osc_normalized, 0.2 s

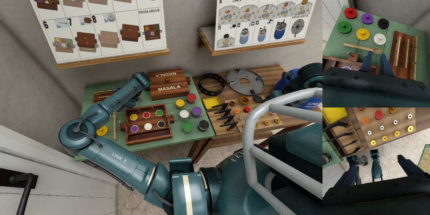R 320 -201 153, 0 0 -100, 0 -100 0, 110. L 430 468 104, -6 66 -75, 99 13 3, 23. Base. Camera 33 263 686, 54 -1 -84, -6 -100 -3

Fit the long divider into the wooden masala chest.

[0.000, 0.000, 0.000, 0.000, 0.000, 0.000, -1.00, 0.169, 0.208, -0.077, 0.088, 0.000, -0.028, 0.58, 0.000, 0.000, 0.000]
